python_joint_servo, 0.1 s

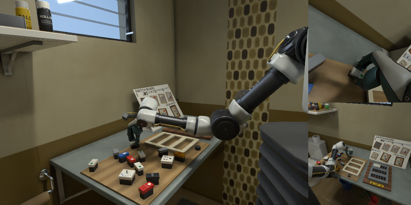R joints 36 8 64 -21 -69 45, 617 -379 42, 4 -4 -100, 70 -71 6, 18, tips 15 30 124, 24 62 125, 6 62 125, -9 41 58, -21 40 53. Torso joints 365. Base. Camera 380 446 393, 15 -97 -18, -99 -15 -4
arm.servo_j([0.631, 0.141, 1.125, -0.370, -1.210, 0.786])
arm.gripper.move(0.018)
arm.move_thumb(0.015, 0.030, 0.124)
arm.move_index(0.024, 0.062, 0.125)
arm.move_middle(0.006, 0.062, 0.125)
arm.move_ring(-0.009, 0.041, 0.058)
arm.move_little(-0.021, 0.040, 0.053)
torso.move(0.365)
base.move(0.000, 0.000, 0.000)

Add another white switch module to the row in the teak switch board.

arm.servo_j([0.633, 0.143, 1.142, -0.365, -1.226, 0.778])
arm.gripper.move(0.003)
arm.move_thumb(0.017, 0.050, 0.118)
arm.move_index(0.022, 0.052, 0.122)
arm.move_middle(0.005, 0.053, 0.121)
arm.move_ring(-0.010, 0.042, 0.057)
arm.move_little(-0.021, 0.041, 0.052)
